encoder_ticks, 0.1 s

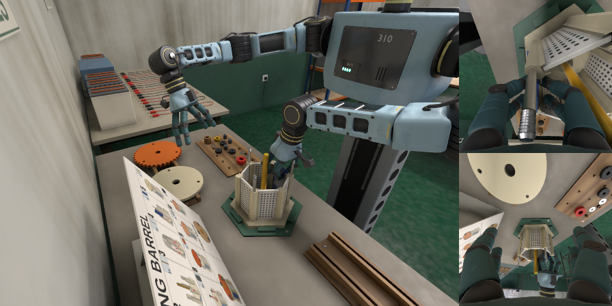R joints 79 33 -74 54 -79 96 -8, 566 -205 207, -20 36 -91, -87 -49 0, 112, tips 19 -66 131, 19 66 131, -19 66 131, -19 -66 131. L joints 78 25 -99 106 -103 67 83, 390 -15 108, -1 -22 -97, 100 1 -1, 0, tips 18 8 130, 19 -7 130, -19 -21 130, -19 22 130. Torso joints 736. Base. Camera 801 396 538, -42 -73 -54, -86 51 -1
2943,2420,1208,2662,1147,3140,1955,112,19,-66,131,19,66,131,-19,66,131,-19,-66,131,2932,2332,925,3250,878,2812,2992,0,18,8,130,19,-7,130,-19,-21,130,-19,22,130,736,0,0,2048

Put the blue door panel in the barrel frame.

2943,2420,1208,2662,1147,3140,1955,112,19,-66,131,19,66,131,-19,66,132,-19,-65,131,2949,2260,905,3200,882,2884,3018,0,18,-2,126,19,11,121,-19,-22,130,-19,22,130,736,0,0,2048
